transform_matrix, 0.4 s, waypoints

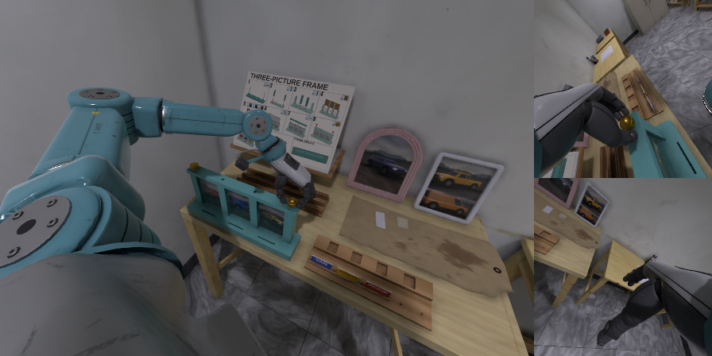R 395 -334 283, 0 0 -100, 100 0 0, 96, tips 15 -12 123, 21 106 124, 4 106 125. L 426 334 193, 0 1 -100, -54 84 1, 31, tips 16 -23 124, 21 -69 125, 4 -69 125. Base. Head 51 39. Camera 119 66 603, 49 60 -63, 77 -64 0
right matrix: -0.001 1.000 0.000 0.395 1.000 0.001 0.000 -0.334 0.000 0.000 -1.000 0.283; gripper: 0.096; thumb: 0.015 -0.012 0.123; index: 0.021 0.106 0.124; middle: 0.004 0.106 0.125
left matrix: -0.843 -0.538 -0.003 0.426 -0.538 0.843 0.009 0.334 -0.002 0.010 -1.000 0.193; gripper: 0.031; thumb: 0.016 -0.023 0.124; index: 0.021 -0.069 0.125; middle: 0.004 -0.069 0.125
base: 0.000 0.000 0.000
head: 0.883 0.688

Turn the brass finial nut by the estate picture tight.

right matrix: 0.000 1.000 0.000 0.396 1.000 0.000 0.000 -0.334 0.000 0.000 -1.000 0.283
left matrix: -0.331 -0.944 -0.003 0.426 -0.944 0.331 0.003 0.333 -0.002 0.004 -1.000 0.194; middle: 0.004 -0.071 0.126
